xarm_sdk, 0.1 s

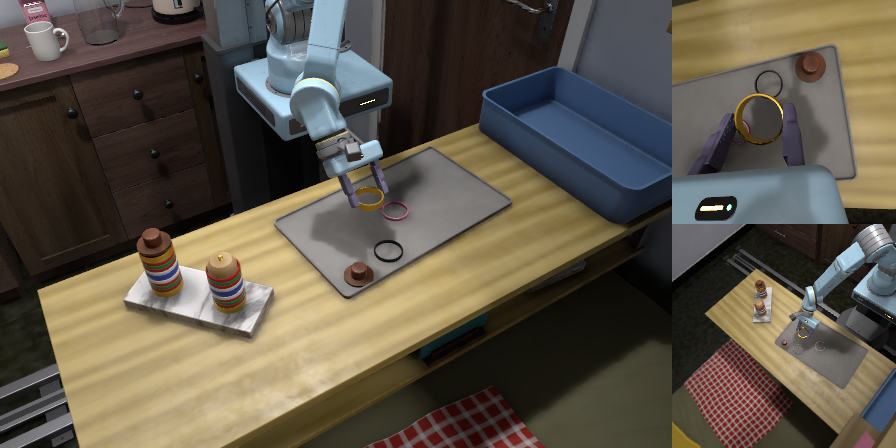R 590 -161 115, 63 4 -77, 7 -100 1, 54. Base. Camera 1245 -585 775, -64 37 -68, 51 86 -2
arm.set_servo_cartesian([589.6, -160.8, 115.0, 179.6, -39.2, 4.4])
arm.set_gripper_position(642)
base.move(0.0, 0.0, 0.0)

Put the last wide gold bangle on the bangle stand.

arm.set_servo_cartesian([590.7, -213.3, 125.4, 179.7, -39.2, -1.1])
arm.set_gripper_position(587)
base.move(0.0, -0.2, 0.0)
